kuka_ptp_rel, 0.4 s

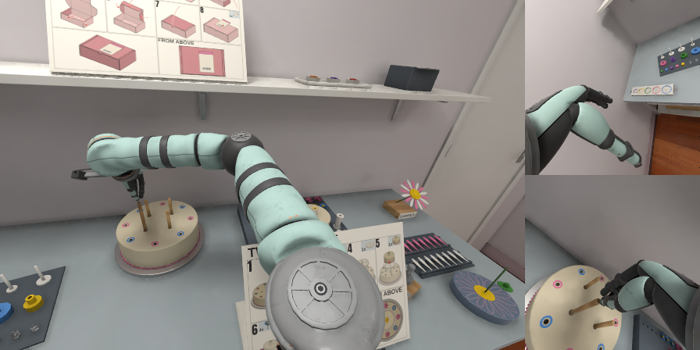R joints 86 70 -82 78 91 -98 120, 598 -434 225, 0 -2 -100, 51 -86 2, 0, tips 13 34 105, 21 44 106, 6 44 106. L joints 15 131 17 98 147 -86 48, 408 365 508, 0 0 -100, -100 0 0, 81, tips 13 10 103, 18 -89 104, 3 -90 105. Torso joints 280. Base. Head -66 27. Camera 78 -84 616, 32 -81 -48, -91 -41 8

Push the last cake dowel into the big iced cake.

R: PTP_REL {A1 -1.76, A2 -0.89, A3 -0.19, A4 -0.76, A5 -1.87, A6 2.12, A7 -0.07}
R: GRIP(0.4)
R: SET_thumb({thumb_x -0.1, thumb_y 4.5, thumb_z -1.4})
R: SET_index({index_x -1.1, index_y -3.0, index_z -1.2})
R: SET_middle({middle_x -0.5, middle_y -2.6, middle_z -1.0})
L: PTP_REL {A1 -0.10, A2 0.07, A3 0.05, A4 -0.03, A5 0.02, A6 0.06, A7 -0.03}
